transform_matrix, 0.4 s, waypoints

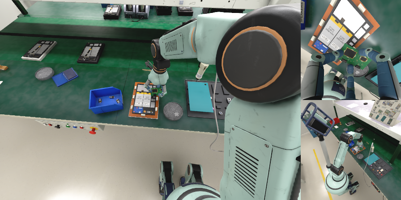R 448 218 101, -2 5 -100, 20 -98 -6, 45, tips 0 -29 146, 28 15 146, -27 14 146. Base. Head 5 58. Camera 50 216 636, 53 5 -85, 9 -100 0
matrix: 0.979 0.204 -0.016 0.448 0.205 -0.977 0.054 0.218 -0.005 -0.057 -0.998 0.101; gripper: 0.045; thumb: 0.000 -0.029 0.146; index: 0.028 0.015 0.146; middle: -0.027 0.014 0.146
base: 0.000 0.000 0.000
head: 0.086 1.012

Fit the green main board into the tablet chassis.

matrix: 1.000 0.022 0.004 0.509 0.022 -0.997 0.073 0.296 0.006 -0.073 -0.997 0.067; gripper: 0.031; thumb: 0.000 -0.028 0.145; index: 0.023 0.014 0.145; middle: -0.023 0.013 0.144
